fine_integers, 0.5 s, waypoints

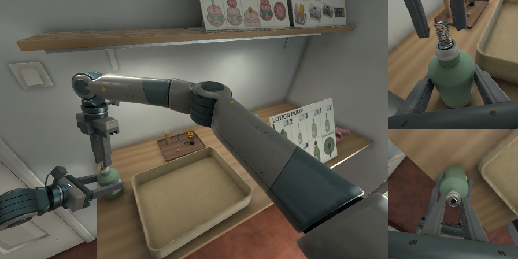R 582 198 174, -18 15 -97, -62 -79 0, 29. L 580 198 65, 58 -58 -57, -71 -71 0, 71. Head -14 36. Camera 140 -19 586, 78 -20 -59, -24 -97 0
58221,19779,17429,-28734,9947,3422,2851,58047,19771,6546,23170,-9553,12112,7142,-2436,6272

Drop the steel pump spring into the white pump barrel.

58241,19808,17420,-28696,9934,3521,1649,58111,19742,6475,23178,-9534,12088,6064,-2409,6274
